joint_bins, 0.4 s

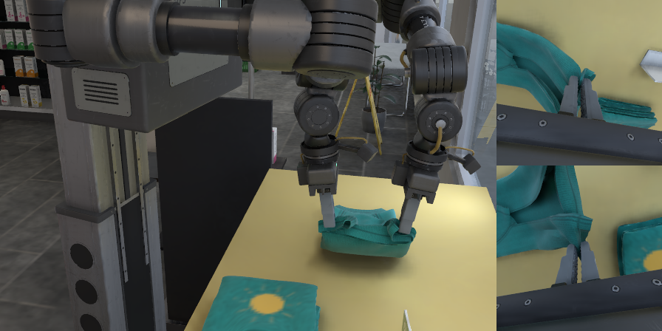R joints 92 -6 -112 113 -71 -16 12, 389 12 945, 15 4 -99, 26 -96 0, 7. L joints 92 4 -114 79 -66 15 1, 520 49 945, -15 -6 -99, 26 -96 2, 7. Torso joints 829. Base. Camera 655 -889 1432, -40 83 -38, 90 43 0

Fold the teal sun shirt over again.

145 115 134 128 130 145 141 16 138 148 136 155 125 127 133 17 125 128 128 128
